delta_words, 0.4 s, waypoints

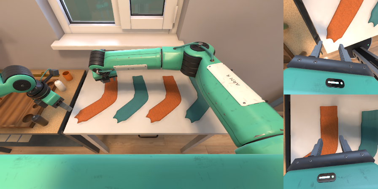R -191 482 465, -8 92 39, 96 -3 27, 52. L -369 473 282, 14 99 10, 86 -7 -51, 52. Base. Head 0 53. Camera 1376, 0 80 60, 100 0 0

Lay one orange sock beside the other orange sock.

R left 59 down 33 away 94 tipaway 10 ccw 6 tipleft 1 close 12 L right 19 down 37 away 30 tipaway 3 cw 11 tipright 3 close 12 B500500500
